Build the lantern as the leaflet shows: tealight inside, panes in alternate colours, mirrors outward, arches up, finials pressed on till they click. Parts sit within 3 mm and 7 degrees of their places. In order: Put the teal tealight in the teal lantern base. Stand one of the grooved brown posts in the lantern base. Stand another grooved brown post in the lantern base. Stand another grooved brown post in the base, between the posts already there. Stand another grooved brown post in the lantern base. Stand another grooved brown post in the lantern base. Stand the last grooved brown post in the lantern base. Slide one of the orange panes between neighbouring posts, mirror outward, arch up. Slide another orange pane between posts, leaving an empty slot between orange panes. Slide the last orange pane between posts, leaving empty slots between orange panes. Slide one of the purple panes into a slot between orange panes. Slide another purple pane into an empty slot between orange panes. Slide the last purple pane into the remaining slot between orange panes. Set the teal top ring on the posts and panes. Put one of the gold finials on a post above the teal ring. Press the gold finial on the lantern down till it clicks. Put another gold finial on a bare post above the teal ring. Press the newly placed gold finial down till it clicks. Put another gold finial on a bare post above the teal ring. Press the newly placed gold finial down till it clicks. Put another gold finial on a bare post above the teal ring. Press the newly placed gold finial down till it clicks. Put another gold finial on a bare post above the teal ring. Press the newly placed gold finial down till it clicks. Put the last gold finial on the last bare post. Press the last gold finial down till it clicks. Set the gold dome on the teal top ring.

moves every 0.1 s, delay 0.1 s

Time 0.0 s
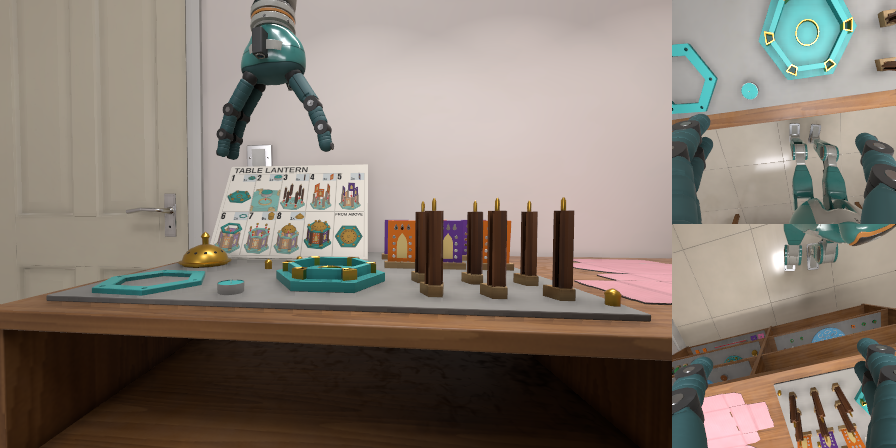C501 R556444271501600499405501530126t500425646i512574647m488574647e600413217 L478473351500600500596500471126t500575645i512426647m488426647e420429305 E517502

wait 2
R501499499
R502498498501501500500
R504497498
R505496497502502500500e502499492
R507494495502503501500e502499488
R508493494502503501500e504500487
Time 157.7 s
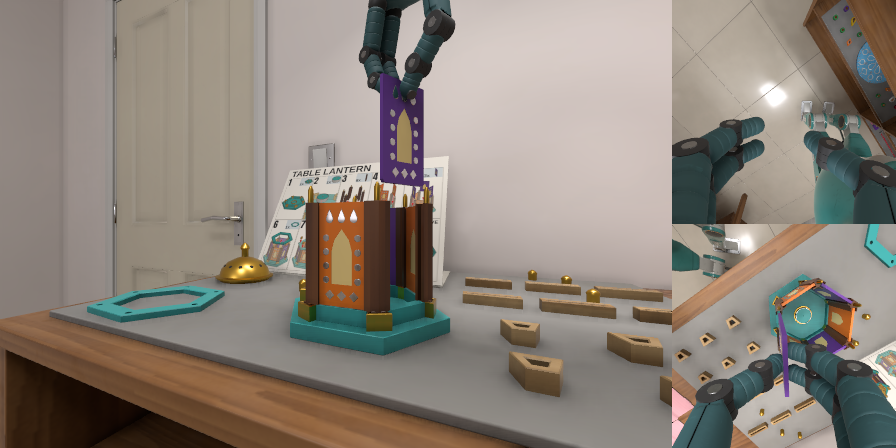C500 R517464323497600506442493581000t500493645i512508646m488508647e588430309 L402470245500600500591500542035t500527645i512475646m488475646e375442182 E475500

R501505501
R500505501
R500505500
R500505500
R500505500
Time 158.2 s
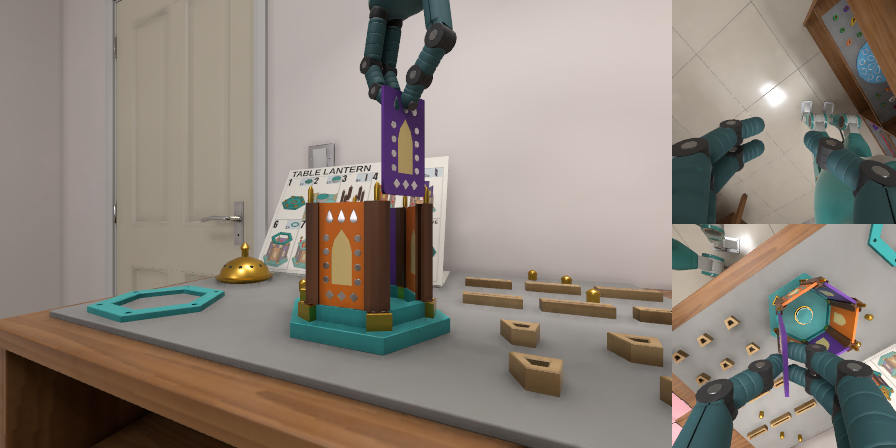C500 R517467324497600506442494581000t500493645i512508646m488508647e589431309 L402470245500600500591500542035t500527645i512475646m488475646e375442182 E475500

R500505500
R500505500
R500505500
R500505500
R500504500
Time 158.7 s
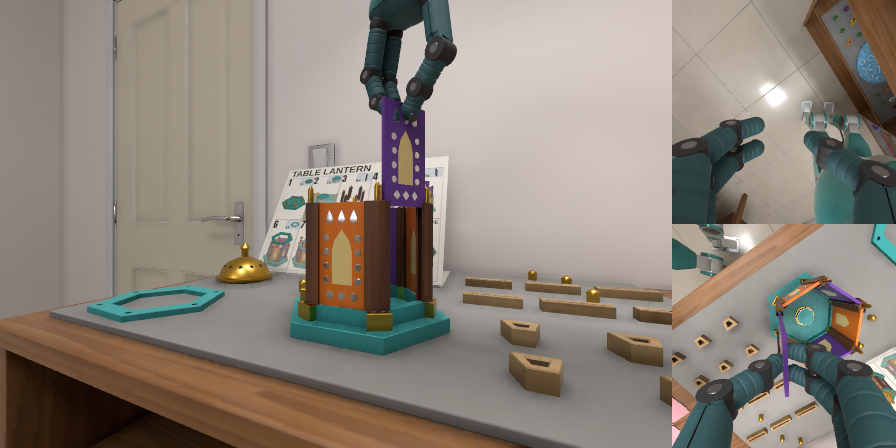C500 R517470324498600506442494581000t500493645i512508646m488508647e589432309 L402470245500600500591500542035t500527645i512475646m488475646e375442182 E475500

R500502500
hold
hold
R500510500
R500521500e504504500
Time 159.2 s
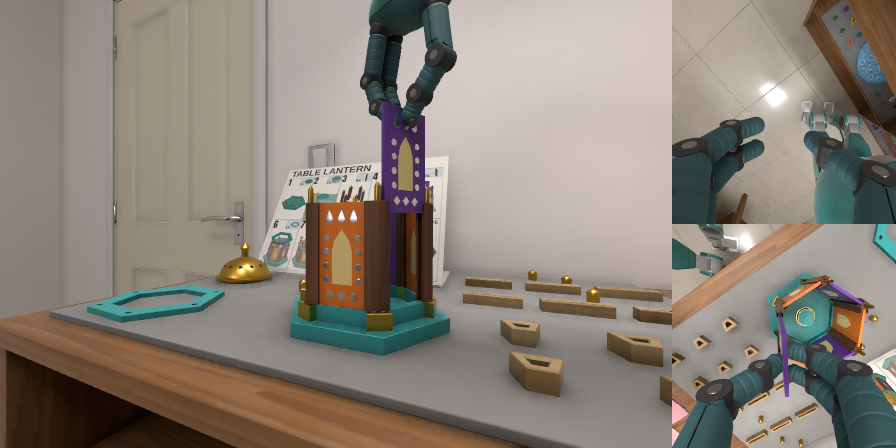C500 R517472324497600506442494581000t500493645i512508646m488508647e590433309 L402470245500600500591500542035t500527645i512475646m488475646e375442182 E475500

R500529500501501500500e505505500
R500533500e504508502
R500536500e503511504
R499533500e502510504
R499525500e501506502
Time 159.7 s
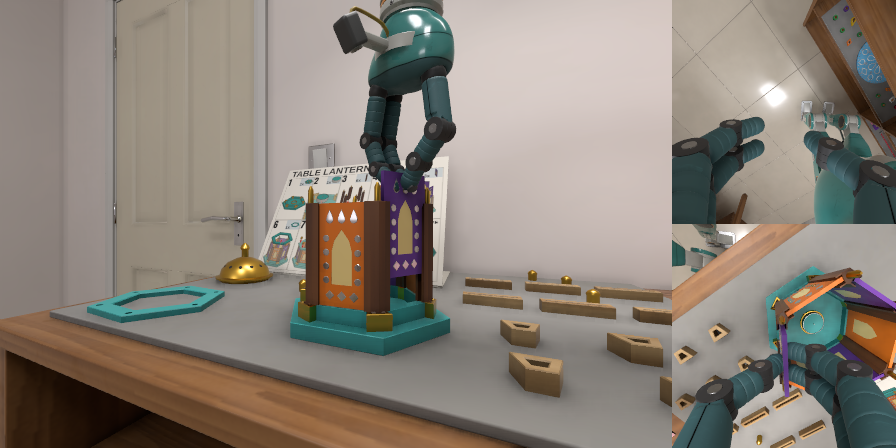C500 R517490323498600507443493582000t500493645i512508646m488508647e592437311 L402470245500600500591500542035t500527645i512475646m488475646e375442182 E475500

R500517500
hold
R501502500
hold
R500501500
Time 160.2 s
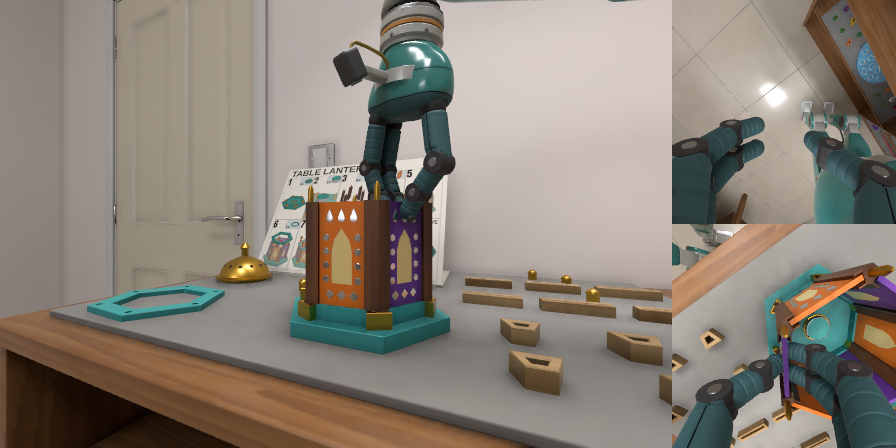C500 R517494323497600507443493582000t500493645i512508646m488508647e592438311 L402470245500600500591500542035t500527645i512475646m488475646e375442182 E475500

Rt500518490i500484492m500484492
Rt500506497i500494498m500494498
Rt500499500i500501500m500501500
Rt500498500i500502500m500502500
Rt500497500i500503500m500503500
Rt500496500i500504500m500504500
Rt500490500i500509500m500509500
R500499500i500507500m500507500
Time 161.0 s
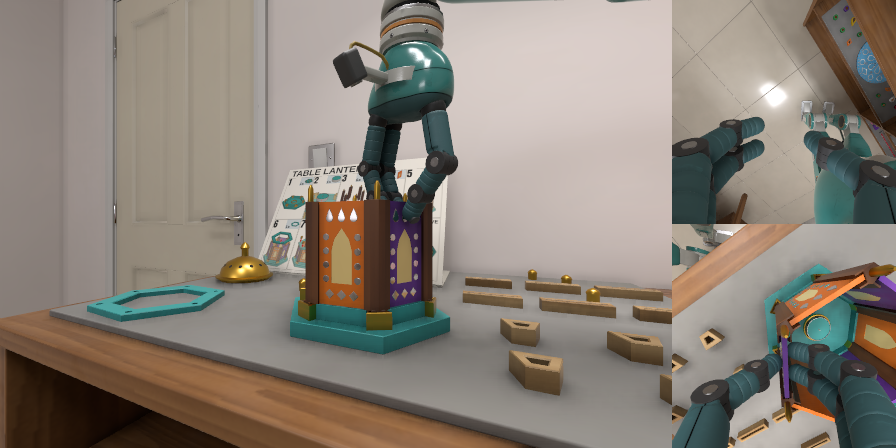C500 R517494323498600507443493582007t500488646i512512646m488512647e592438311 L402470245500600500591500542035t500527645i512475646m488475646e375442182 E475500

Rt500494500
hold
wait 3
R500499500
R500498500
R500493500
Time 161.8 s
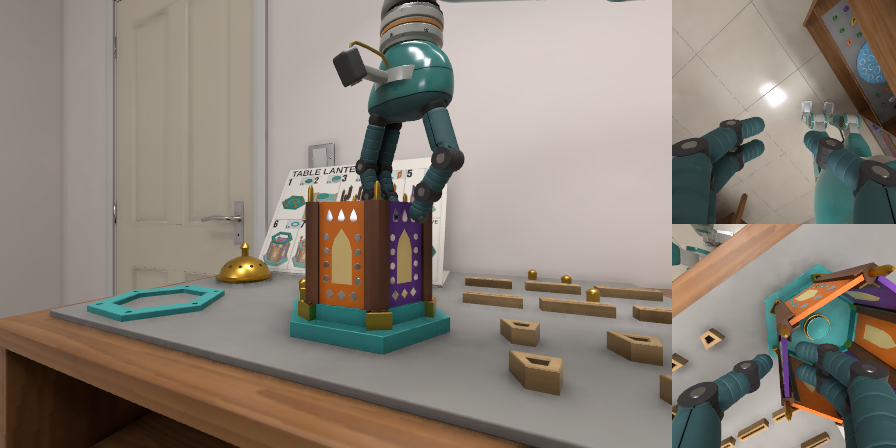C500 R517494323498600507443493582020t500481646i512518646m488518647e592438311 L402470245500600500591500542035t500527645i512475646m488475646e375442182 E475500

R500486500
R500477500
R500471500
R500474500
R500481500
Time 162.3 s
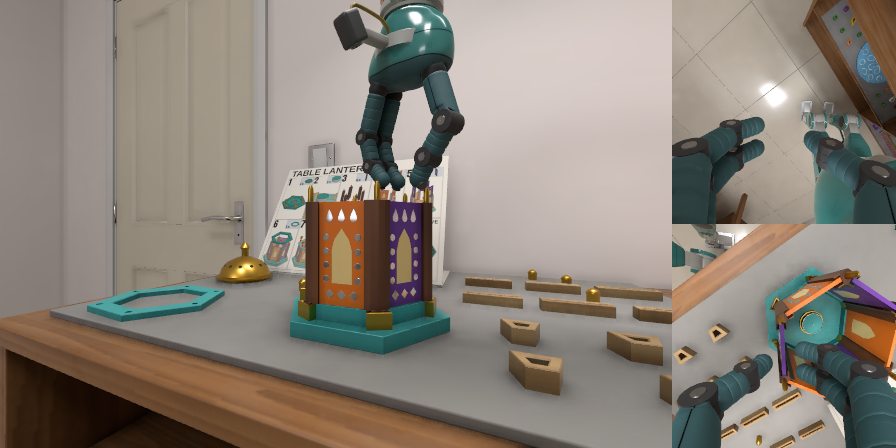C500 R517483324497600507443493582020t500481646i512518646m488518647e591435310 L402470245500600500591500542035t500527645i512475646m488475646e375442182 E475500

R500490500
hold
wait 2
Rt500497501i500503501m500503501
Rt500484505i500516505m500516504
Rt500465505i500533505m500535504
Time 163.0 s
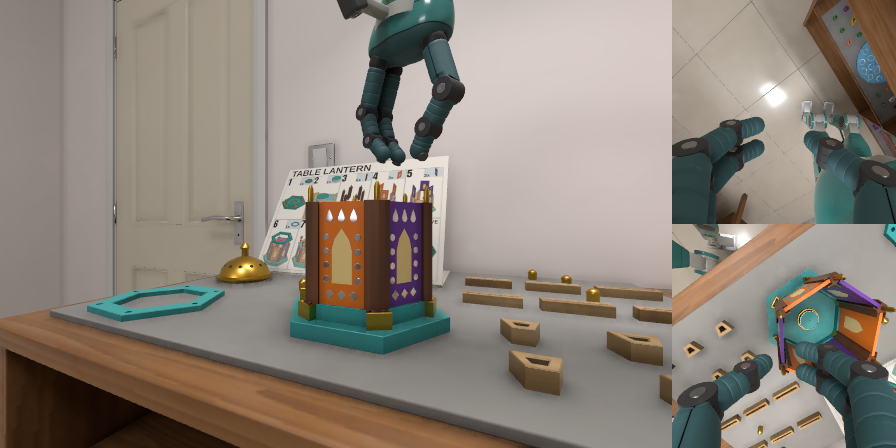C500 R517479324498600507443493582023t500480646i512520647m488519647e591434310 L402470245500600500591500542035t500527645i512475646m488475646e375442182 E475500

Rt500456501i500548500m500548500
Rt500461496m500538496
Rt500476495i500527495m500526495
Rt500485495
Ri500506498
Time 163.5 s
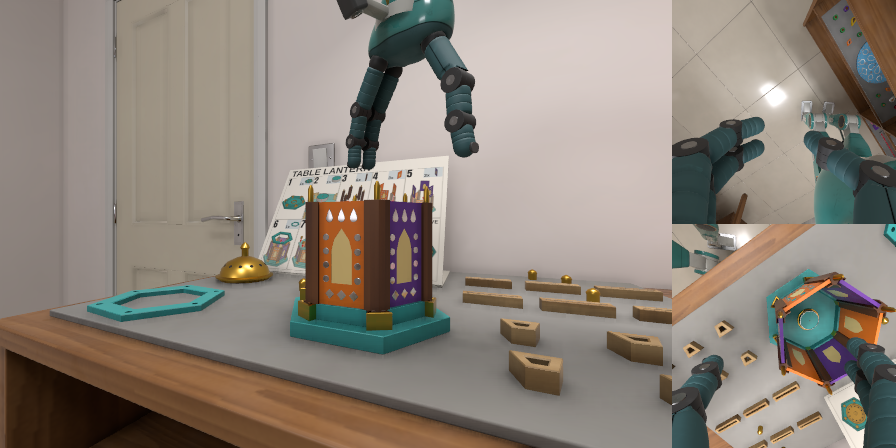C500 R517479324498600507443493582124t500429647i512571648m488570648e591434310 L402470245500600500591500542035t500527645i512475646m488475646e375442182 E475500

Rt500496499
Rt500499500
R497496500t500513501i500492500m500492500
R493490500i500488500m500488500
R483492500499501499500e482490504
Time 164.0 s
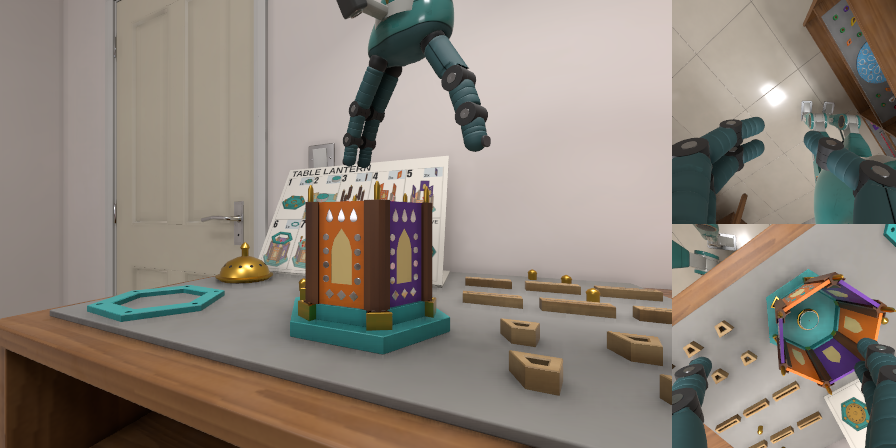C500 R516478324498600507442493581122t500431646i512569647m488569647e589434310 L402470245500600500591500542035t500527645i512475646m488475646e375442182 E475500

R469504501t500507499i500490499m500490499
R458515502499501500500t500506499i500490499m500490499
R453521502498501500500t500506500i500489500m500489500
R453521503498502500500t500506500i500488500m500488500
R454521504t500507500i500488497m500488497e456502510
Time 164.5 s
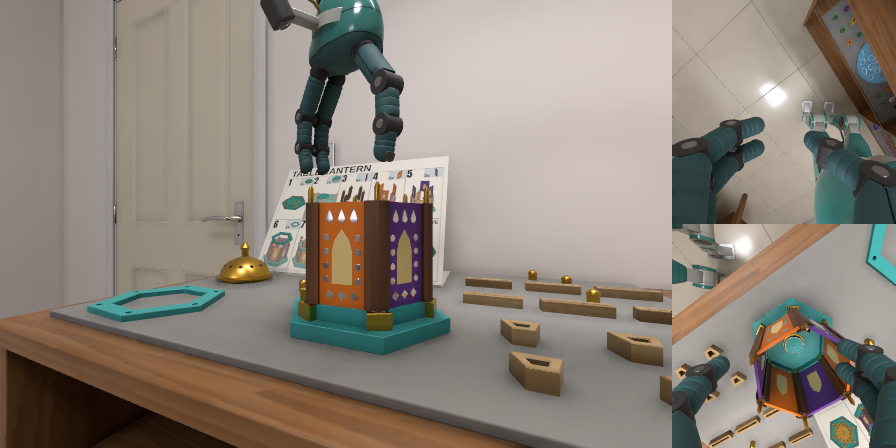C500 R496483324499600504444496583093t500442646i512553647m488553647e568432317 L402470245500600500591500542035t500527645i512475646m488475646e375442182 E475500

R455520507499501500500t500507500i500488494m500488494e457504507
R454521510499501500500t500508499i500487487m500487487e455508506
R455521513499502500500t500508498i500488486m500488486
R456520515499502501500t500509495i500490490m500490490
R458521518499501500500t500509491i500497495m500497495
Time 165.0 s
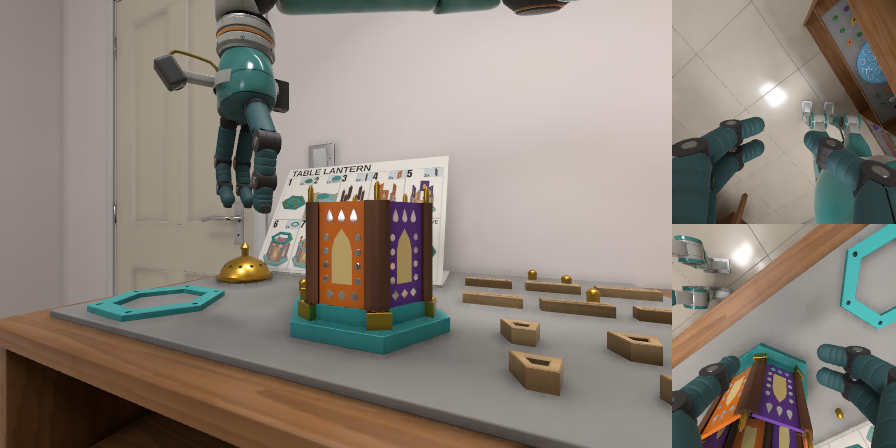C500 R471494330500600501447499585061t500454645i512532633m488532633e543437320 L402470245500600500591500542035t500527645i512475646m488475646e375442182 E475500

R459521521499501500500t500510488i500497499m500497499
R459522521499501500500t500512489
R461524521499501500500t500509496i500498500m500498500
R469529517t500505503i500494498m500494498
R480537511500501501500t500496502i500499500m500499500
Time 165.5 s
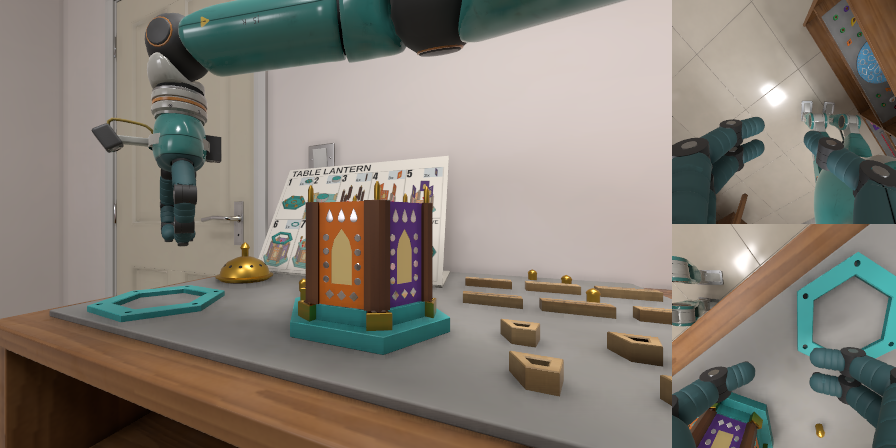C500 R449506340501600498449502586041t500470632i512528631m488528631e517451316 L402470245500600500591500542035t500527645i512475646m488475646e375442182 E475500

R490537506t500499496i500501500m500501500
R496529503t500501495
R499517501
R500507500t500502499i500497499m500497499
Ri500500501m500500501
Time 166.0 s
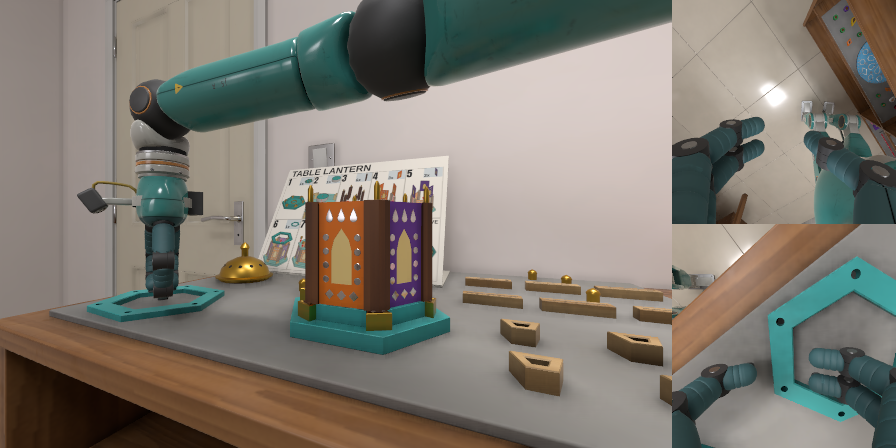C500 R445521343500600498449502586041t500470630i512528630m488528630e514459316 L402470245500600500591500542035t500527645i512475646m488475646e375442182 E475500

R501500500
Ri500502501m500502501
Ri500501500m500501500
R500501500500500499500t500502499i500498499m500498499
R499503499501500498500t500505498i500495498m500495498
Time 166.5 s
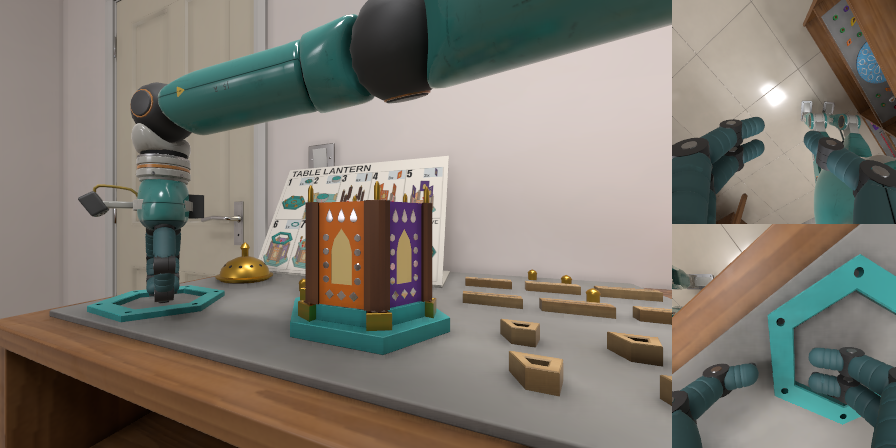C500 R445521343500600499449501586040t500471629i512528631m488528631e514459316 L402470245500600500591500542035t500527645i512475646m488475646e375442182 E475500

R499505499502500498500t500503499i500498499m500498499
R500505499t500506499i500495499m500495499
R500505499501500499500t500500501i500499501m500499501
R500505500t500503499i500496499m500496499
R500505500t500498501i500502501m500502501
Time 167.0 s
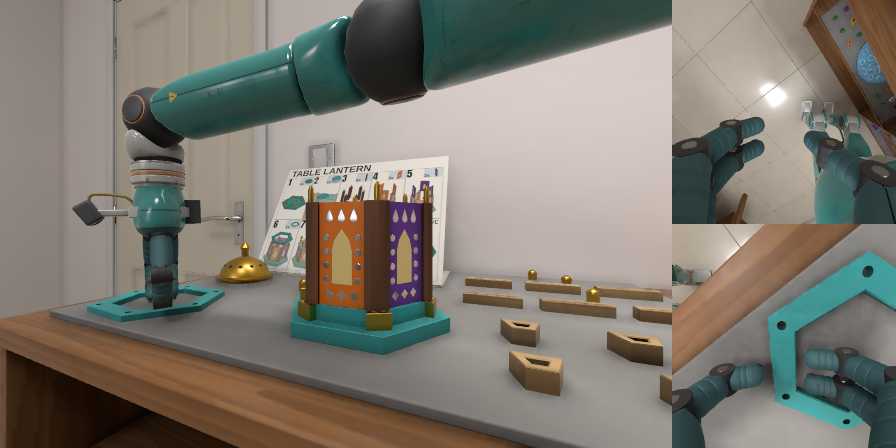C500 R445524342503600501449501586030t500476629i512523630m488523630e512460316 L402470245500600500591500542035t500527645i512475646m488475646e375442182 E475500

R500505500
R500505500
R500505500
R500505500
R500505499
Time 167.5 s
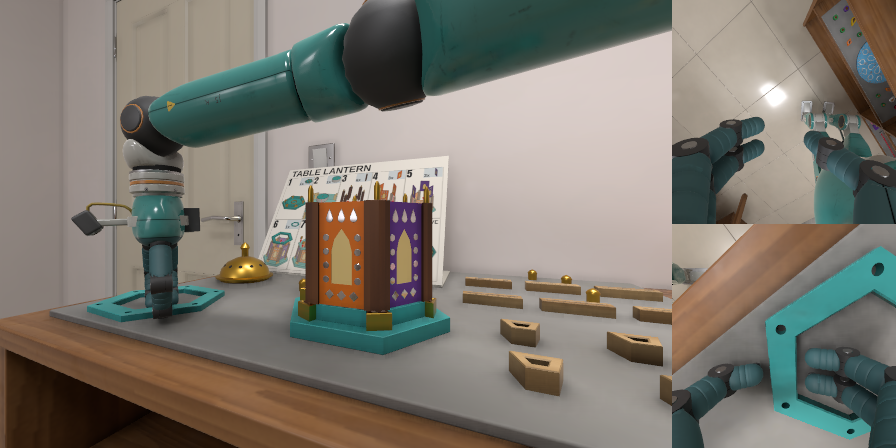C500 R445526343503600501449501586033t500474629i512525630m488525630e513461316 L402470245500600500591500542035t500527645i512475646m488475646e375442182 E475500

R500500500
hold
Ri500501501
hold
Ri500501501
hold
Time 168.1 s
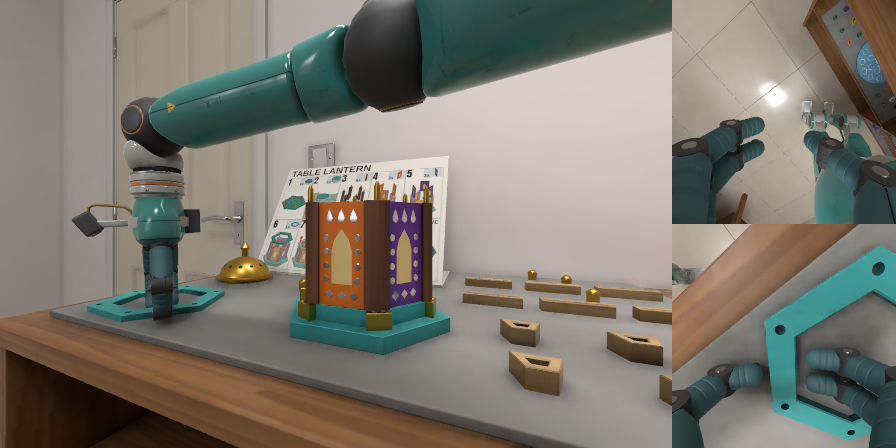C500 R445526343503600501449501586034t500474629i512525630m488525631e512461316 L402470245500600500591500542035t500527645i512475646m488475646e375442182 E475500

Rt500503500i500498501m500498500
R500500499t500505500i500496500m500495500
Ri500495500
Rt500503500i500495500m500495500
Rt500502500i500495500m500495500
Rt500502500i500495500m500495500
Rt500503500i500495500m500495500
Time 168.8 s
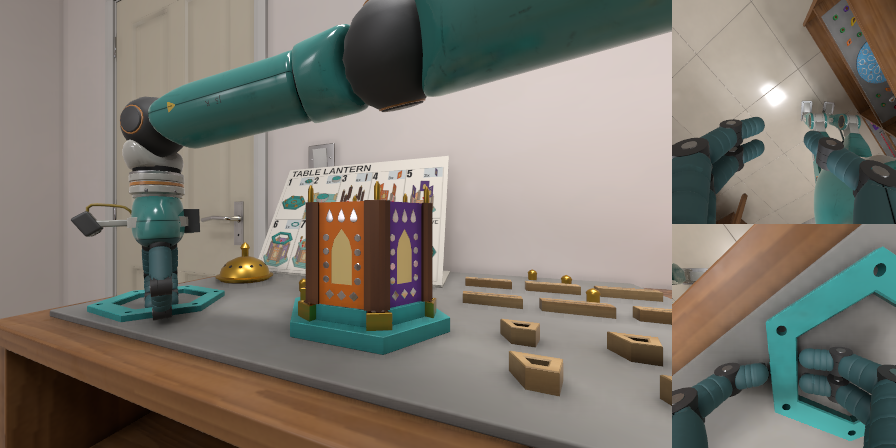C500 R445526342503600501449501586022t500479629i512519630m488518631e513461316 L402470245500600500591500542035t500527645i512475646m488475646e375442182 E475500

Rt500503500i500495500m500495500
Rt500500499i500499500m500499500
R500501500t500503498i500497498m500497498
Rt500507495i500494496m500494496
Rt500509495i500493496m500493496
R500499500t500510496i500492497m500492497
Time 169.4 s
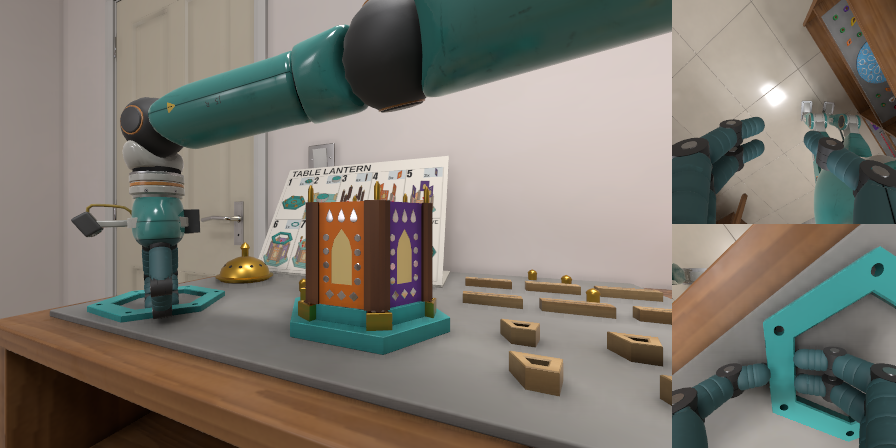C500 R445527342503600501449501586017t500481628i512515630m488515630e512461316 L402470245500600500591500542035t500527645i512475646m488475646e375442182 E475500

R500492500
R500482500m500492497
R500470500
R500459500
R502453500
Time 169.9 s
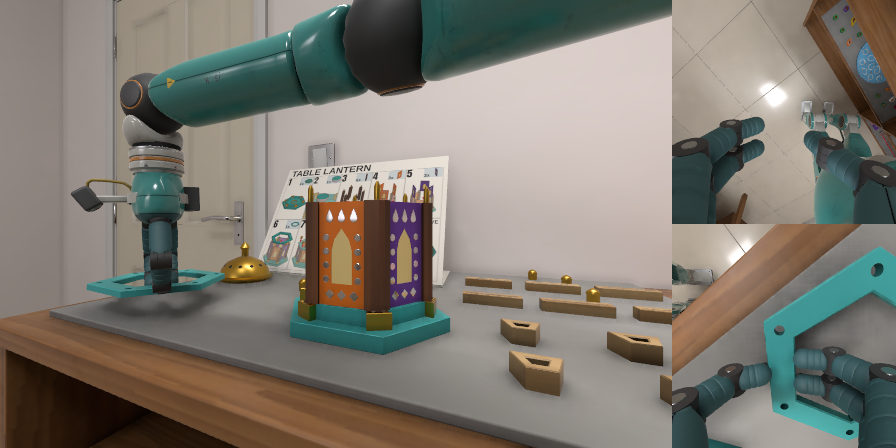C500 R445514342503600501449501586016t500482629i512515630m488515631e513455315 L402470245500600500591500542035t500527645i512475646m488475646e375442182 E475500

R504451499
R514455497
R525459494500499500500
R535468491
R542475489499499500500
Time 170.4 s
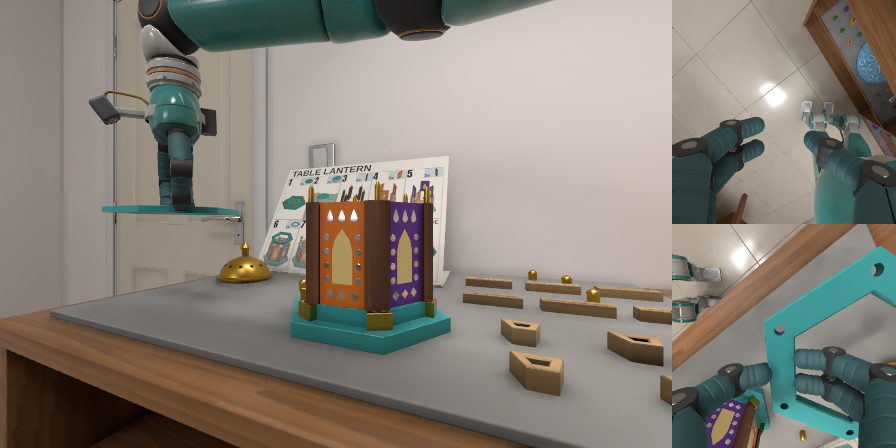C500 R455491340503600501448500586016t500482629i512515630m488515631e524442316 L402470245500600500591500542035t500527645i512475646m488475646e375442182 E475500

R546482489499498500500e552482509
R547485488e553485506
R548489487500499500500e552490504
R548493488499499500500e551493501
R549494488499498500500
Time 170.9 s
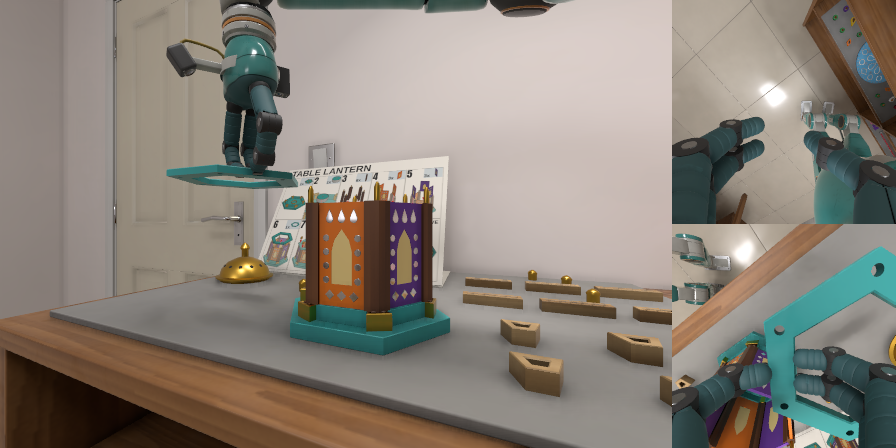C500 R481484333502600501446500584016t500482629i512515630m488515631e553435319 L402470245500600500591500542035t500527645i512475646m488475646e375442182 E475500

R549494487
R548494487499499500500
R549494488499499501500
R548495488499498500500
R544497489e541502485
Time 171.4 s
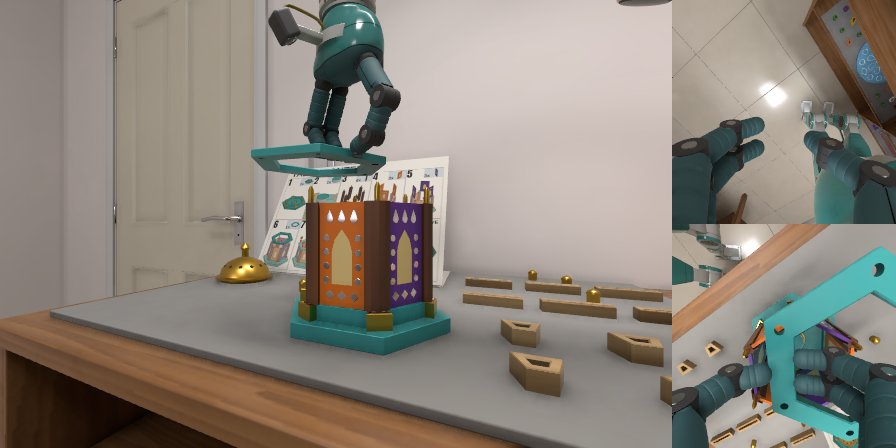C500 R508481326501600500444500583016t500482629i512515630m488515631e580435315 L402470245500600500591500542035t500527645i512475646m488475646e375442182 E475500

R530503492500499500500
R515511496
R505512499
R501507500
R500503500
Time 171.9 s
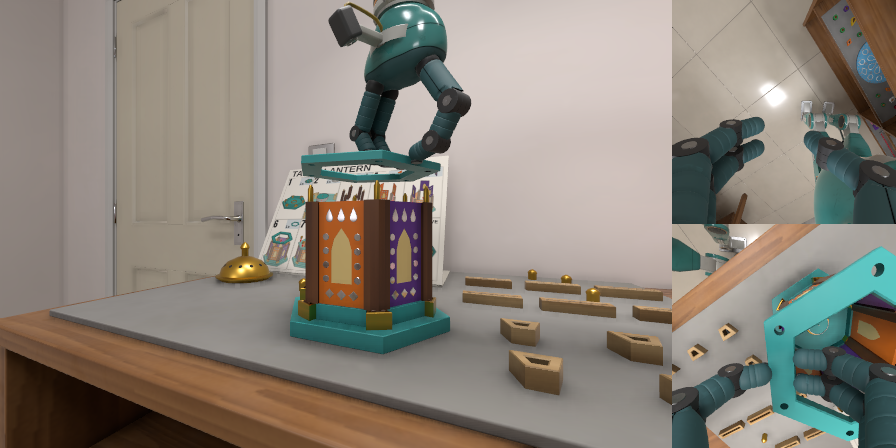C500 R517485323501600500443500582016t500482629i512515630m488515631e589437312 L402470245500600500591500542035t500527645i512475646m488475646e375442182 E475500

hold
hold
hold
R499502501500500499500
R499504501499500498500
R499505502499501498500
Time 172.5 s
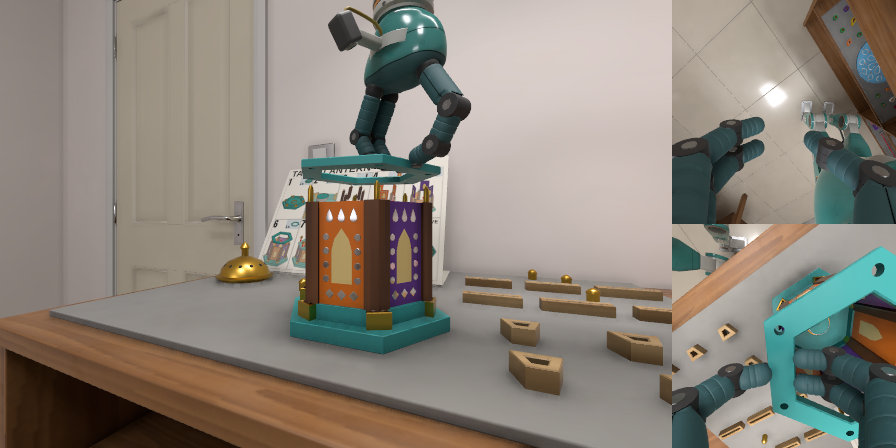C500 R517486324502600500443501582016t500482629i512515630m488515631e588437313 L402470245500600500591500542035t500527645i512475646m488475646e375442182 E475500

R499505502500501498500
R500505501500500499500
R500505500
R500505500
R500505500
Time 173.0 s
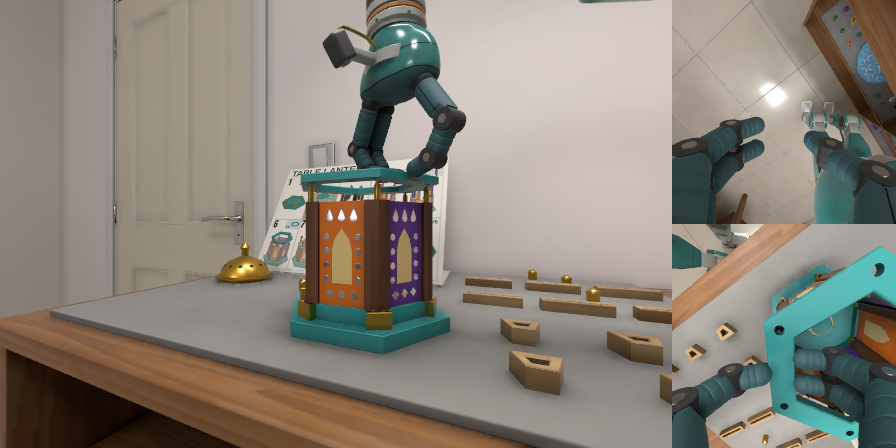C500 R517488324504600499443503582016t500482629i512515630m488515631e587438313 L402470245500600500591500542035t500527645i512475646m488475646e375442182 E475500

hold
hold
hold
R500501500
R500503500
R500505500
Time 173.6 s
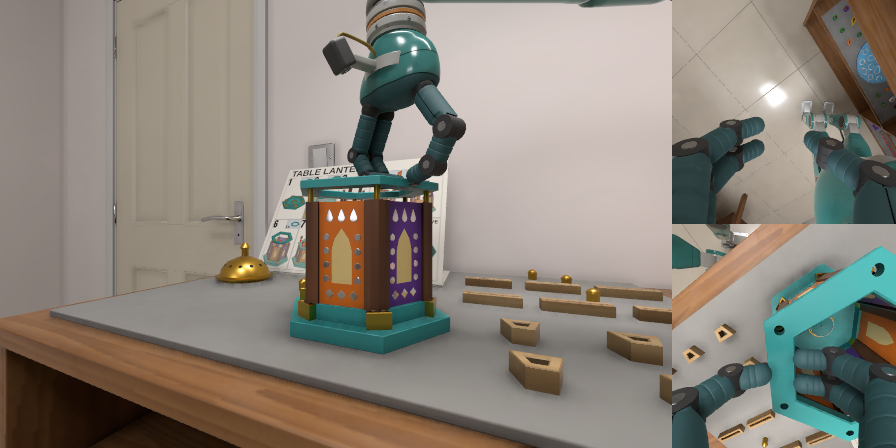C500 R517490324504600499443503582016t500482629i512515630m488515631e587438314 L402470245500600500591500542035t500527645i512475646m488475646e375442182 E475500

R500506500
R500506500
R500505500
R500504500
hold
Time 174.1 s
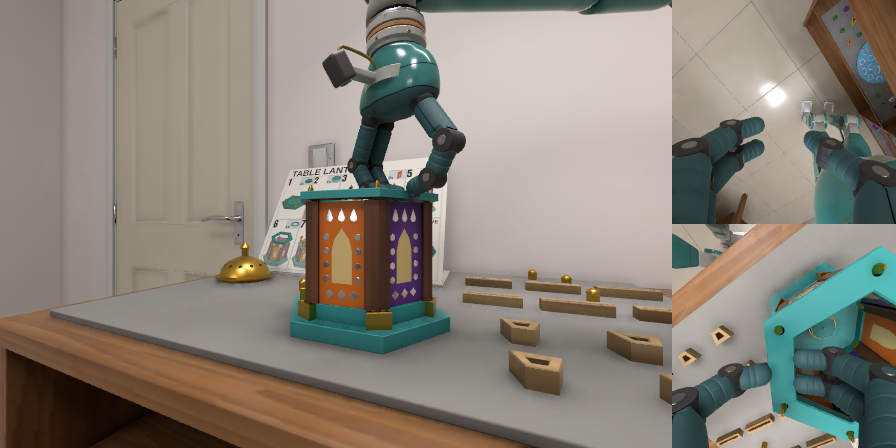C500 R517493324504600499443503582016t500482629i512515630m488515631e588439314 L402470245500600500591500542035t500527645i512475646m488475646e375442182 E475500

hold
Rt500506497i500494497m500494497
Rt500502499i500498499m500498499
Rt500499500i500501500m500501500
Rt500498500i500502500m500502500
Rt500497500i500504500m500504500
Rt500495500i500505500m500505500
R500500500t500489501i500511500m500511500
Rt500492501
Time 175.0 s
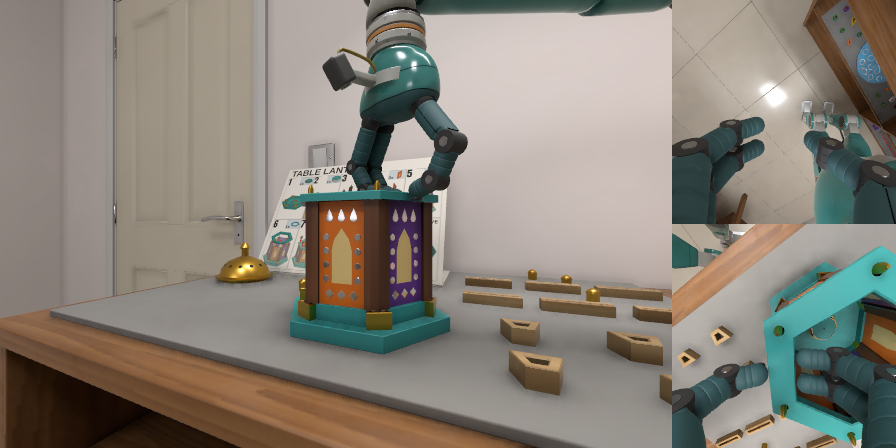C500 R517493324504600499443503582026t500477629i512520631m488520631e588439314 L402470245500600500591500542035t500527645i512475646m488475646e375442182 E475500

Rt500495501
hold
Rt500501500
hold
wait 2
R500499500
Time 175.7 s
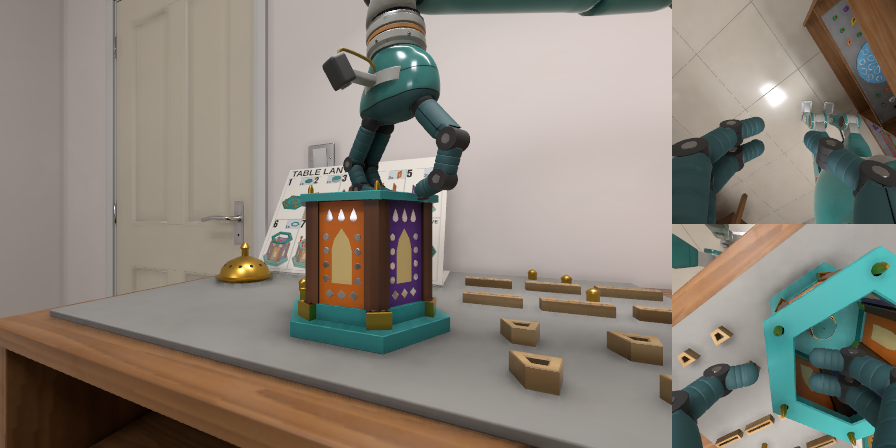C500 R517493324504600499444503582040t500471630i512528631m488528631e588439314 L402470245500600500591500542035t500527645i512475646m488475646e375442182 E475500

hold
hold
hold
R500498500
R500492500
R500485500
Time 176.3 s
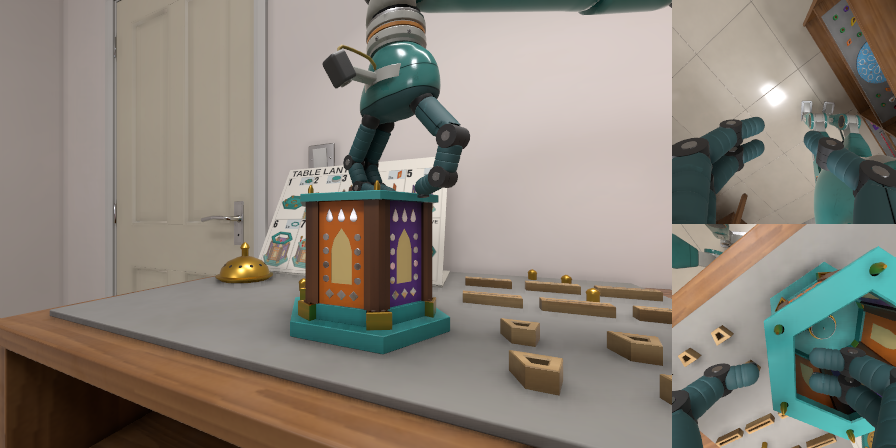C500 R517491324504600499444503582040t500471630i512528631m488528631e588439314 L402470245500600500591500542035t500527645i512475646m488475646e375442182 E475500

R500476500e497489496
R500471500
R500475499
R500483500
R500491501
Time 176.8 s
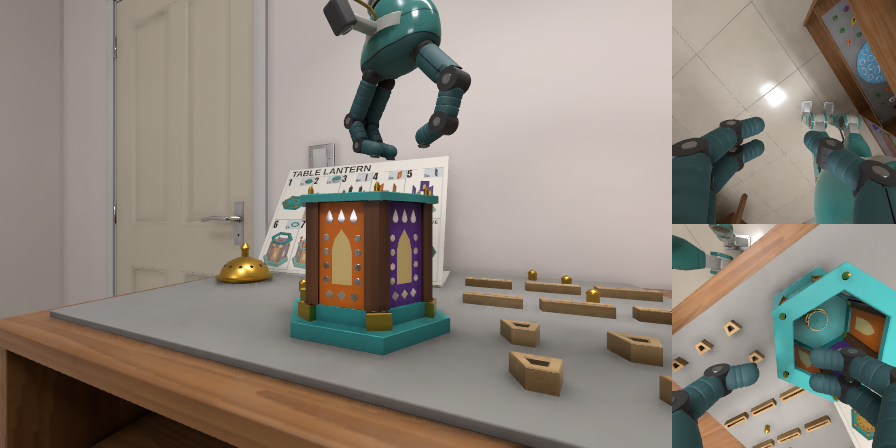C500 R517479324504600499443503582040t500471630i512528631m488528631e586435312 L402470245500600500591500542035t500527645i512475646m488475646e375442182 E475500

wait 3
Rt500497502i500502502m500502502
Rt500489510i500513511m500513511
Rt500474516i500530516m500530516
Rt500460513i500538513m500538513
Rt500469507i500532506m500532506
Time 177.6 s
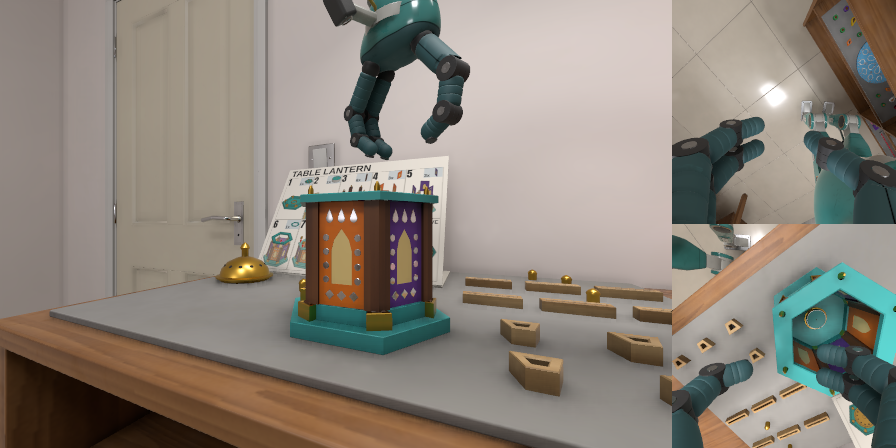C500 R517478324504600499443503582077t500454643i512548644m488548644e586435312 L402470245500600500591500542035t500527645i512475646m488475646e375442182 E475500

Rt500480500
Rt500491498i500507499m500507499
Rt500495499
Rt500498500i500500499
R500495500t500512500i500491500m500492500
